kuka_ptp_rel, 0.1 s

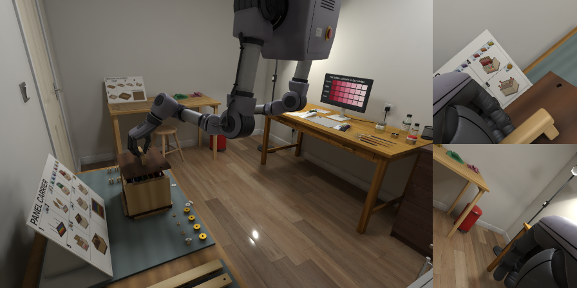R joints -3 -7 81 -64 -55 79, 464 -328 232, 17 -27 -95, 57 -76 32, 12, tips 15 34 124, 22 60 125, 5 61 126, -11 40 66, -27 38 60. L joints -6 11 98 -25 -76 69, 407 425 256, 2 2 -100, -45 -89 -3, 12, tips 15 -31 124, 21 -58 126, 5 -57 125, -11 -55 123, -29 -52 109. Torso joints 789. Base. Camera -397 884 669, 60 -70 -39, -75 -66 2

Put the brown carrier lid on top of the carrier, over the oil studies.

R: PTP_REL {A1 0.05, A2 0.03, A3 -0.01, A4 0.03, A5 -0.01, A6 -0.02}
R: GRIP(12.1)
L: PTP_REL {A1 0.77, A2 -0.67, A3 -0.95, A4 -0.62, A5 0.27, A6 -0.09}
L: GRIP(0.0)
